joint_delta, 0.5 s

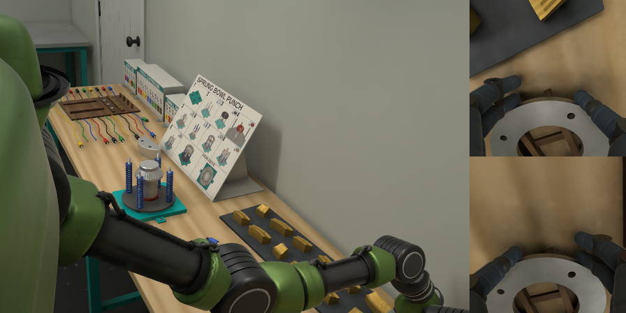R joints -23 43 48 -24 -58 -141, 730 7 17, -1 0 -100, -99 17 1, 59, tips 0 -38 145, 12 38 146, -12 39 146. L joints -3 45 45 18 -54 150, 779 159 17, 0 1 -100, 90 -45 -1, 60, tips 0 39 146, 12 -38 146, -12 -39 146. Torso joints 638. Base. Camera 56 -273 783, 47 76 -44, 87 -49 9

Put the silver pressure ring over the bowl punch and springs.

R496509492506498500502t500496500i500500500m500498500 L493494520497484510501t500501500i500499500m500501500 B500500500
